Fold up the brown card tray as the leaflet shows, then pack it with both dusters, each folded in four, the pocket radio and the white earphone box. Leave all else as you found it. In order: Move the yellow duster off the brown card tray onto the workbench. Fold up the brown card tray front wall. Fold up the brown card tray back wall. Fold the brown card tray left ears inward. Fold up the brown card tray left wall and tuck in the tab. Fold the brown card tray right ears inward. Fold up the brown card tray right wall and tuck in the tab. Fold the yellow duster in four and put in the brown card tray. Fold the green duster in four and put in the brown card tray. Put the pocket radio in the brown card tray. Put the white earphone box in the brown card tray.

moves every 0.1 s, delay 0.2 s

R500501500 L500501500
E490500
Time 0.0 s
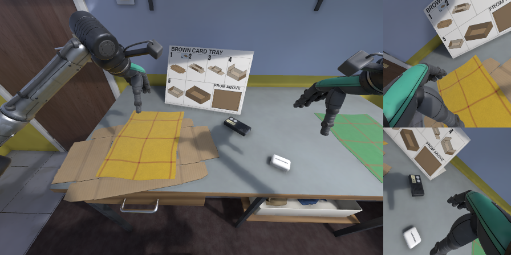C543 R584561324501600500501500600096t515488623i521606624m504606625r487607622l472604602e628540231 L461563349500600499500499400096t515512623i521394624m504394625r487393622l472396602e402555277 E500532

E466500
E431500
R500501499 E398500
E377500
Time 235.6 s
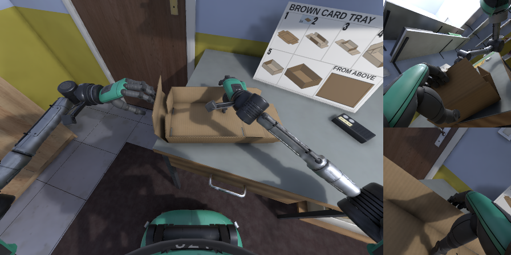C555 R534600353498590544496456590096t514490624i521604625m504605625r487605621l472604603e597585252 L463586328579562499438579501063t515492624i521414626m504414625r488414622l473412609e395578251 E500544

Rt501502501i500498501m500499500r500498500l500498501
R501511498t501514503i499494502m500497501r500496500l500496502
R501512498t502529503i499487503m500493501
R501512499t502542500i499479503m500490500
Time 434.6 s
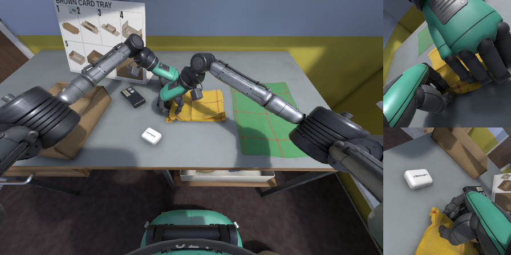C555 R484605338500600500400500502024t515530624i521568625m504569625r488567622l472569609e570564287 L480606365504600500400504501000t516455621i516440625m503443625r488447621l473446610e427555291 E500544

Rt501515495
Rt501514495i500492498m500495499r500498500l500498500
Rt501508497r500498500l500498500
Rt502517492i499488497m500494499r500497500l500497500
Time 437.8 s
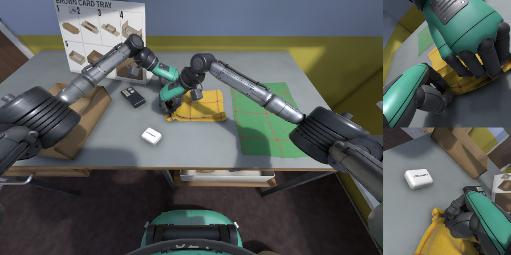C555 R484605338500600500400500502000t510551620i519558625m502559626r488552622l472553609e571564287 L480606365504600500400504501000t516455621i516440625m503442625r488447621l473446610e427555291 E500544

Ri496481491
R500500500 L501502500
R500499500 L501500500500500501500
R500497500 L502498500500500502500
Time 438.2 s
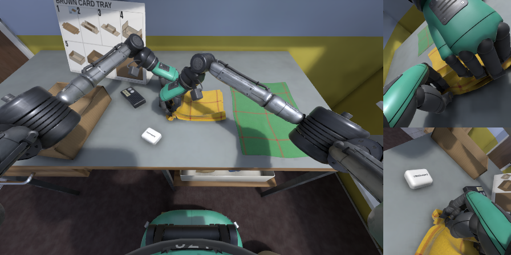C555 R484605338500600500400500502000t511551619i522554625m503560626r488552622l472553609e570564287 L480606365504600500400504501000t516455621i516440625m503443625r488447621l473446610e427555291 E500544

R500495500 L503495500500500503500
R500493500 L504492499500500503500
R500491500 L504489499
R500490499 L503487500501500501500
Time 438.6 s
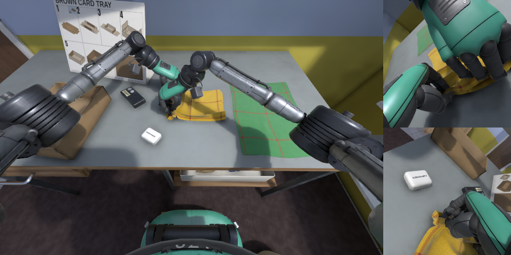C556 R484603338500600500400500502000t511551619i522554625m503560626r488551622l472553609e571564287 L481604365501600499400501501000t516455621i516440625m503443625r488447621l473446610e427553291 E500544

R501489499 L504486501
R502488500 L505485500
R502487500 L506485499
R501486499 L505484500
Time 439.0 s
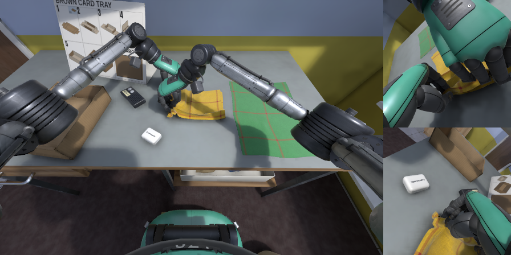C556 R484598338500600500400500502000t511551619i522554625m503560626r488551622l472553609e571562288 L482598365500600500400500501000t516455621i516440625m503443625r488447621l473446610e427551292 E500544

R501486499 L505484500
R501487499e502490503 L505484500
R501488499 L505485500
R501488499 L504486500
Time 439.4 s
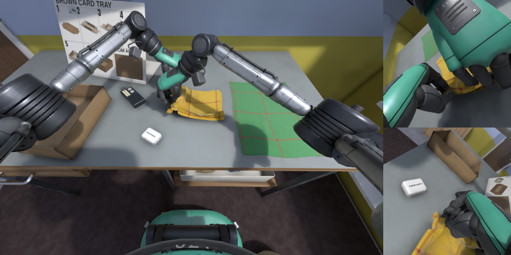C556 R484592338500600500400500502000t511551619i522554625m503560626r488551622l472553609e572559289 L484591365500600500400500502000t516455621i516440625m503443625r488447621l473446610e428549293 E500544

R501491499 L504490499
R501494500 L503493500
R500498500
L500499500
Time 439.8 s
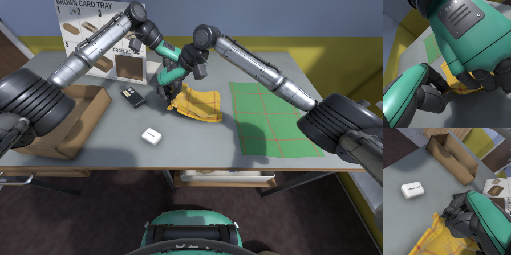C555 R485588338500600500400500502000t511551619i522554625m503560626r488551622l472553609e572557290 L486587365500600500400500502000t516455621i516440625m503443625r488447621l473446610e428547294 E500544

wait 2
L500501500
R500499499 L500499500
R500494499 L500495499
R500489499 L500490499
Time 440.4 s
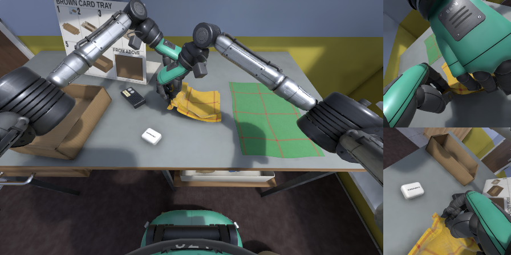C555 R485588338500600500400500502000t511551619i522554625m503560626r488551622l472553609e572557290 L486586365500600500400500502000t516455621i516440625m503443625r488447621l473446610e428547294 E500544

R500485498 L500486498
R500482497 L500482498
R501479497 L500478498
R501476498 L500476498e497485502
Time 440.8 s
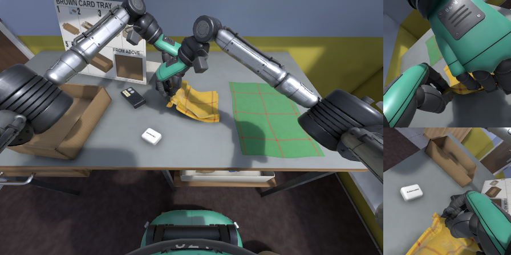C555 R485583338500600500400500502000t511551619i522554625m503560626r488551622l472553609e572555290 L486581365500600500400500502000t516455621i516440625m503443625r488447621l473446610e428545294 E500544

R500475498 L500474497e497485502
R499474497 L500474497500500501500
R500474497 L500474497
R501473497 L500474498
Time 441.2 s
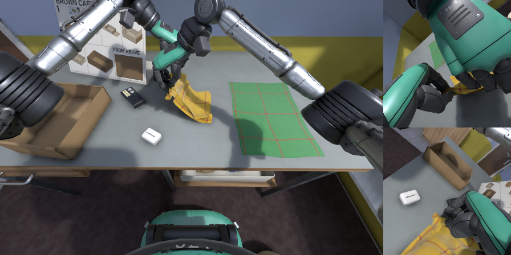C555 R485572337500600500400500502000t511551619i522554625m503560626r488551622l472553609e572551292 L486571364500600500400500501000t516455621i516440625m503443625r488447621l473446610e427539295 E500544

R500474497 L500474497
R499474497500499500500 L499474497
R498474497 L497475497
R496475497 L496475497
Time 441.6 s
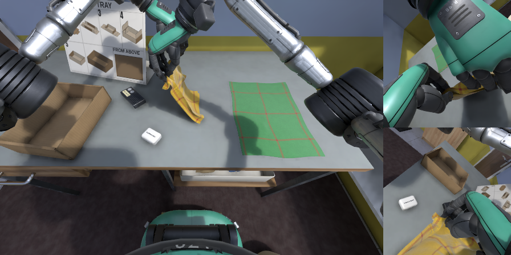C555 R485561336500600500400500502000t511551619i522554625m503560626r488551622l472553609e570545294 L486560363500600500400500502000t516455621i516440625m503443625r488447621l473446610e427534295 E500544

R494476497 L494476497
R492478496e492482504 L492478496
R490479495 L490479496
R488479496 L488480496
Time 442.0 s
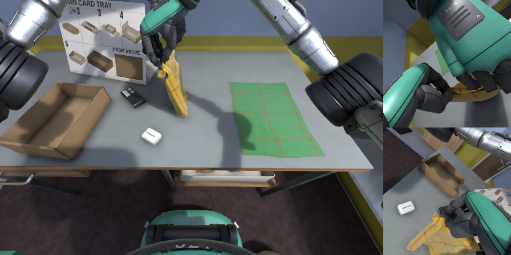C555 R483550335500600500400500501000t511551619i522554625m503560626r488551622l472553609e567539295 L484549362500600500400500502000t516455621i516440625m503443625r488447621l473446610e427530295 E500544

R487480496 L487480496
R486482495 L487482495
R486483495 L486483495
R485485496 L485485496e493488497
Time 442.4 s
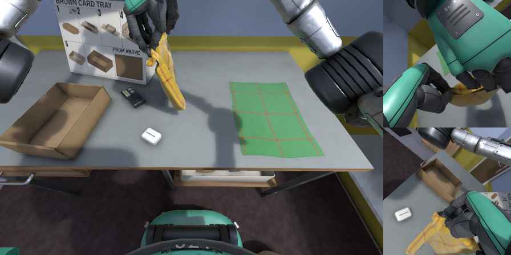C555 R478541333500600500400500502000t511551619i522554625m503560626r488551622l472553609e562533296 L479540360500600500400500502000t516455621i516440625m503443625r488447621l473446610e425526295 E500544

R483488496 L483488497
R482491496 L482491497
R482493497 L481493497
R481494497500500500500 L481494497
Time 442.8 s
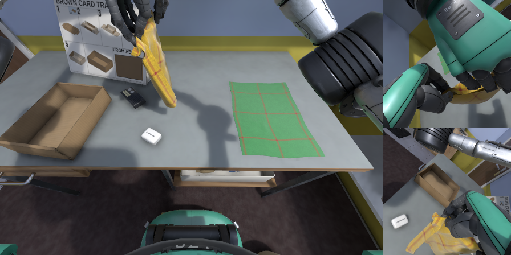C555 R471535332500600500400500502000t511551619i522554625m503560626r488551622l472553609e556529297 L473534359500600500400500502000t516455621i516440625m503443625r488447621l473446610e422523293 E500544

R480495496 L481495497
R481496496 L481495497
R481495497e489485497 L480493497
R481495497e490481497 L478490497
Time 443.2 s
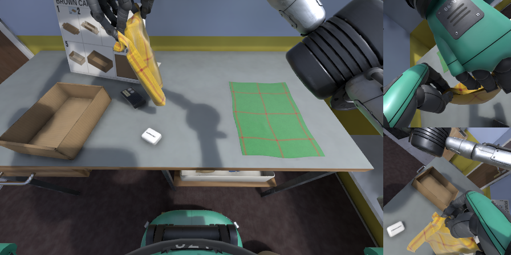C556 R463533331500600499400500502000t511551619i522554625m503560626r488551622l472553609e548526296 L465532358499600500400499502000t516455621i516440625m503443625r488447621l473446610e419523292 E500544

R480497497e490482497 L476488498
R501504500e504507501 L497501500500500499500 B500500500
hold
hold
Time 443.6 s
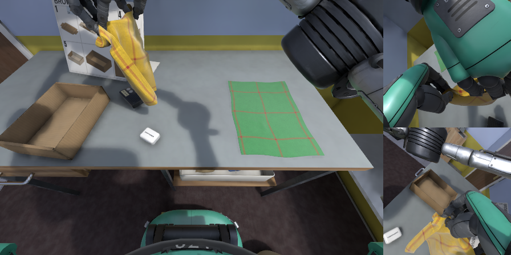C556 R457530330500600500400500502000t511551619i522554625m503560627r488552622l472553609e545521295 L462532357498600499400498503000t516455621i516440625m503443625r488447621l473446610e417522292 E500544

L499502500
hold
hold
hold
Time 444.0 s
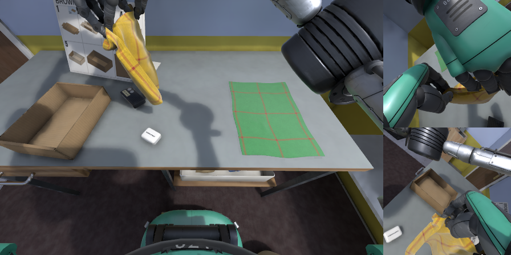C556 R460531330500600500400500502000t511551619i522554625m503560627r488551622l472553609e547524296 L463532357499600499400499503000t516455621i516440625m503443625r488447621l473446610e418523292 E500544

hold
R500501499
E501499
E510484
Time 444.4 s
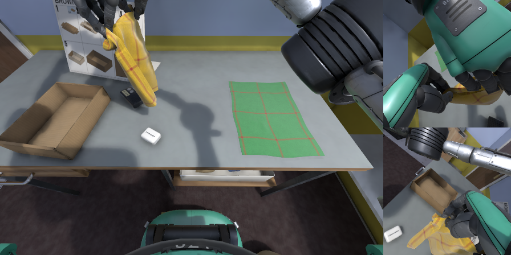C556 R460531330500600500400500502000t511551619i522554625m503560627r488551622l472553609e547524296 L463533357499600499400499503000t516455621i516440625m503443625r488447621l473446610e418523292 E500544

E528455
E549421
E564398
E566394
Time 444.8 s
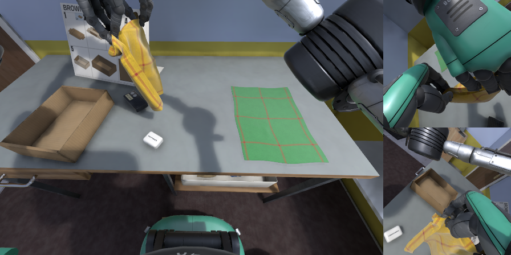C550 R466533331500600500400500507000t511551619i522554625m503560627r488551622l472553609e551526292 L470534358499600499400499509000t516455621i516440625m503443625r488447621l473446610e422524295 E503539

E554413
E534446
hold
hold
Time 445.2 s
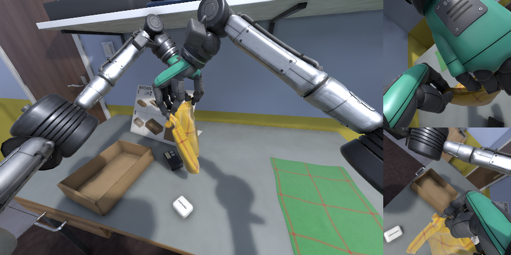C526 R493543333500600500405500532000t511551619i522554625m503560627r488551622l472553609e565535273 L503544357498600499406499533000t516455621i516440625m503443625r488447621l473446610e441534309 E518515

hold
hold
hold
hold
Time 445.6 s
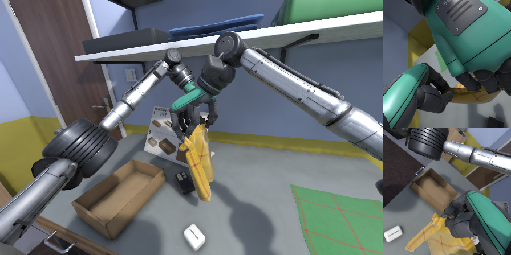C523 R497544333500600500407500536000t511551619i522554625m503560627r488551622l472553609e567537271 L508545357498600499407499537000t516455621i516440625m503443625r488447621l473446610e444535311 E520512

hold
hold
hold
hold
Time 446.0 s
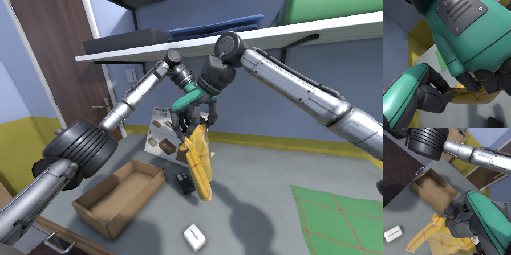C523 R497544333500600500407500536000t511551619i522554625m503560627r488551622l472553609e567537271 L508545357498600499407499537000t516455621i516440625m503443625r488447621l473446610e444535311 E520512

hold
hold
hold
hold
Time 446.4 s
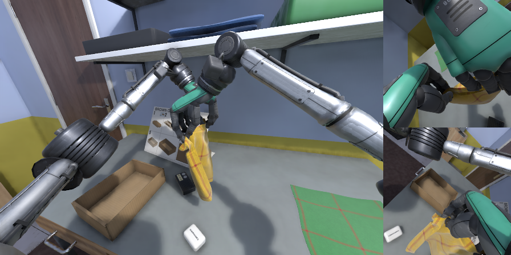C523 R497544333500600500407500536000t511551619i522554625m503560627r488551622l472553609e567537271 L508545357498600499407499537000t516455621i516440625m503443625r488447621l473446610e444535311 E520512

hold
hold
hold
hold
hold
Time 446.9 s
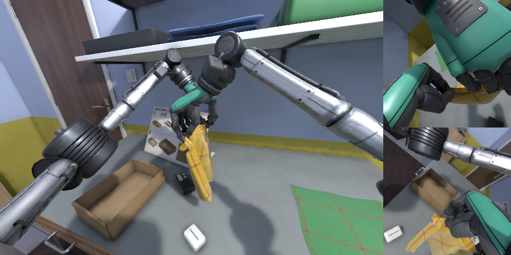C523 R497544333500600500407500536000t511551619i522554625m503560627r488551622l472553609e567537271 L508545357498600499407499537000t516455621i516440625m503443625r488447621l473446610e444535311 E520512

R499501498 L499501497
R498501495 L498501495501500500500
R497502491 L497501492
R497503488 L496502489
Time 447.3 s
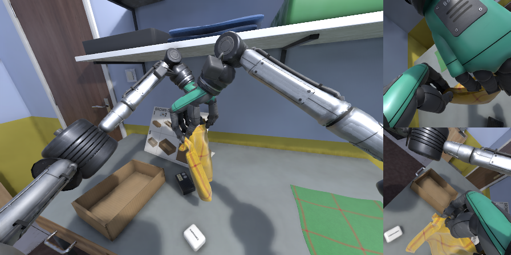C523 R496544332500600500407500536000t511551619i522554625m503560627r488551622l472553609e567537271 L508545356498600500407499537000t516455621i516440625m503443625r488447621l473446610e443536311 E520512

R496503486 L495502486500499499500
R495504484499500500500 L494502484
R494504483 L493502484
R494503483 L493501484
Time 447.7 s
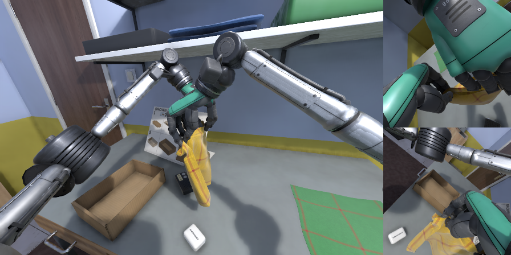C523 R495545327500600500407500536000t511551619i522554625m503560627r488551622l472553609e570539270 L506546351499600500407499536000t516455621i516440625m503443625r488447621l473446610e436540311 E520512

R494502483 L494499484
R494502484 L495497484500500499500
R493501486 L495496486
R493501488 L495493488500500500500
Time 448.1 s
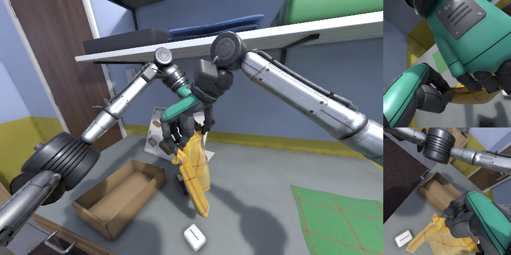C523 R492546320500600500407500536000t511551619i522554625m503560627r488551622l472553609e572541270 L503545345500600501407500536000t516455621i516440625m503443625r488447621l473446610e431542310 E520512

R494500491 L495491491
R496500494 L496490493
R497500496 L498492496
L499495498
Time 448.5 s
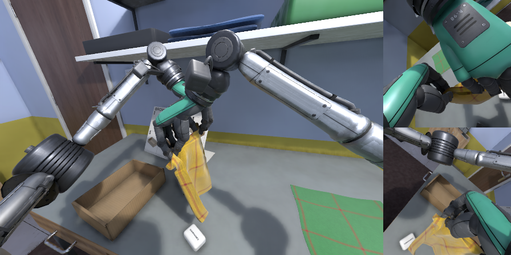C523 R490546316500600499407500536000t511551619i522554625m503560627r488551622l472553609e572541270 L501542341500600501407500536000t516455621i516440625m503443625r488447621l473446610e428542309 E520512

R499501499 L500498499
hold
hold
hold
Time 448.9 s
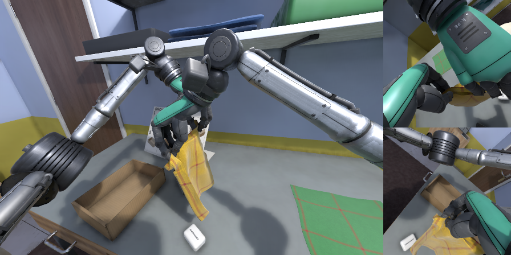C523 R489546316500600499407500536000t511551619i522554625m503560627r488551622l472553609e571541270 L501540340500600501407500536000t517455621i516440625m503443625r488447621l473446610e429541309 E520512

hold
B500502500
B499506499
B498512498
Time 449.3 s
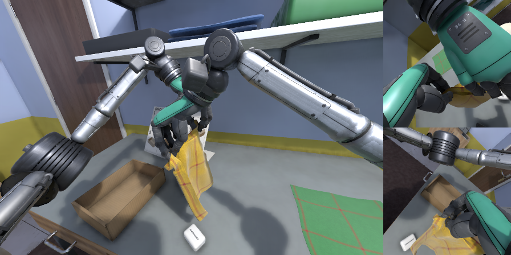C523 R489546316500600499407500536000t511551619i522554625m503560627r488551622l472553609e571541270 L501540340500600501407500536000t517455621i516440625m503443625r488447621l473446610e428541309 E520512

B498519496
B497526495
B496532494
B495538493
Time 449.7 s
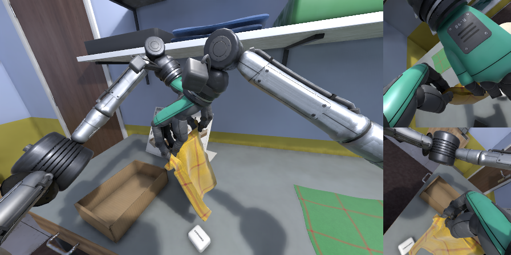C523 R489546316500600500407500536000t511551619i522554625m503560627r488551622l472553609e571541270 L501540340500600501407500536000t517455621i516440625m503443625r488447621l473446610e428541310 E520512

B495543492
B494548491
B494552490
B493556489
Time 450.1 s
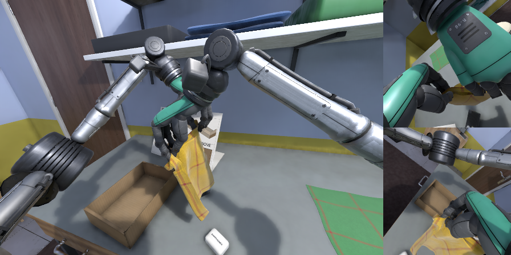C523 R489546316500600499407500536000t511551619i522554625m503560627r488551622l472553609e571541270 L501540340500600501407500536000t517455621i516440625m503443625r488447621l473446610e428541309 E520512

B493558489
B493560489
B493561489
B492561488
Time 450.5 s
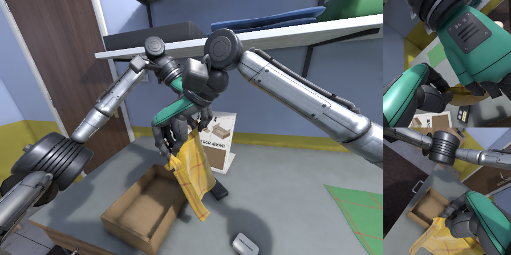C523 R489546316500600499407500536000t511551619i522554625m503560627r488551622l472553609e571541270 L501540340500600501407500536000t517455621i516440625m503443625r488447621l473446610e429541309 E520512

B493561488
B493559489
B493557490
B493553490
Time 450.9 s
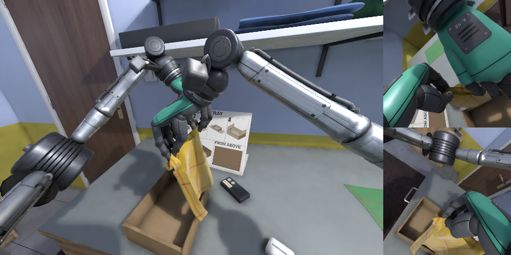C523 R489546316500600499407500536000t511551619i522554625m503560627r488551622l472553609e572541270 L501540340500600501407500536000t517455621i516440625m503443625r488447621l473446610e429541309 E520512

B494549490
B495544492
B495540493
B496534494
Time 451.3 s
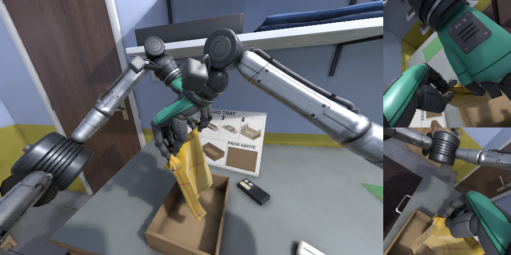C523 R489546316500600499407500536000t511551619i522555625m503560627r488551622l472553609e572541270 L501540340500600500407500536000t517455621i516440625m503443625r488447621l473446610e429541309 E520512

B496528494
B497521496
B498514497
B500507499
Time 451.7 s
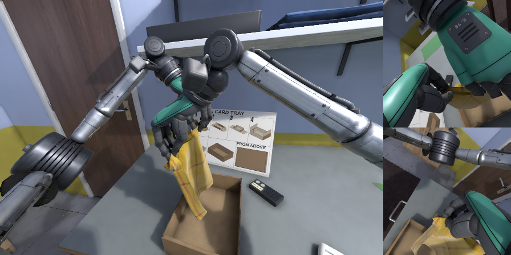C523 R489546316500600499407500536000t511551619i522555625m503560627r488551622l472553609e572541270 L501540340500600500407500536000t517455621i516440625m503443625r488447621l473446610e429541309 E520512

hold
hold
hold
hold
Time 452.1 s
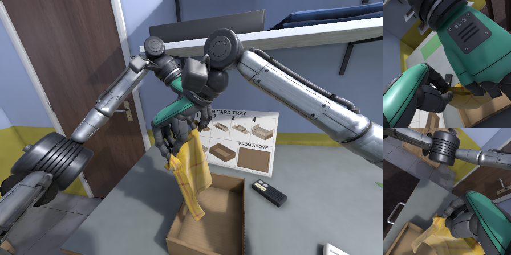C523 R489546316500600499407500536000t511551619i522555625m503560627r488551622l472553609e571541270 L501540340500600500407500536000t517455621i516440625m503443625r488447621l473446610e428541309 E520512

hold
hold
hold
hold
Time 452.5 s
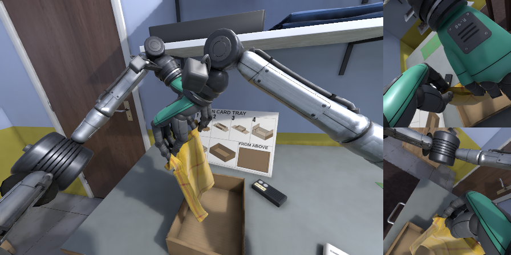C523 R489546316500600499407500536000t511551619i522555625m503560627r488551622l472553609e572541270 L501540340500600500407500536000t517455621i516440625m503443625r488447621l473446610e429541309 E520512

E498504
E490523
E477554
E464583
